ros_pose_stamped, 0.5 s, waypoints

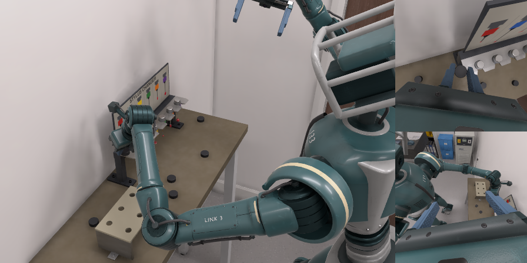R 377 -80 531, -21 77 -61, 89 41 21, 110. L 624 206 168, 52 -14 -84, -25 -97 0, 28. Base. Camera -194 880 982, 51 -63 -59, -78 -63 1
right_pose: {position: {x: 0.3774, y: -0.0803, z: 0.5315}, orientation: {x: -0.444, y: -0.779, z: -0.314, w: 0.313}}
right_gripper: {position: 0.1100}
left_pose: {position: {x: 0.6245, y: 0.2055, z: 0.1683}, orientation: {x: 0.951, y: -0.122, z: 0.280, w: 0.036}}
left_gripper: {position: 0.0283}
base: {forward: 0.0000, left: 0.0000, turn_left: 0.000}

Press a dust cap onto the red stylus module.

right_pose: {position: {x: 0.3775, y: -0.0803, z: 0.5315}, orientation: {x: -0.444, y: -0.779, z: -0.314, w: 0.314}}
left_pose: {position: {x: 0.6201, y: 0.1547, z: 0.1699}, orientation: {x: 0.944, y: -0.167, z: 0.281, w: 0.050}}
left_gripper: {position: 0.0005}
base: {forward: 0.0000, left: -0.0001, turn_left: 0.000}
